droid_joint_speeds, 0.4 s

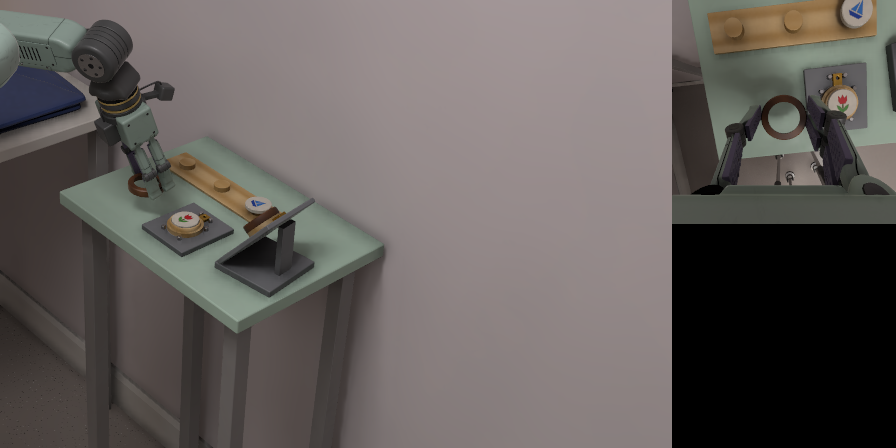R joints -61 97 70 140 86 87 -60, 584 -83 66, 30 -12 -95, -37 -93 0, 58. Torso joints 618. Camera -666 -1004 1008, 76 35 -55, 48 -87 10

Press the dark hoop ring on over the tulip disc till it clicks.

[0.61, 0.18, 0.08, -0.08, 0.02, 0.00, -0.55, 0.57, 0.001]
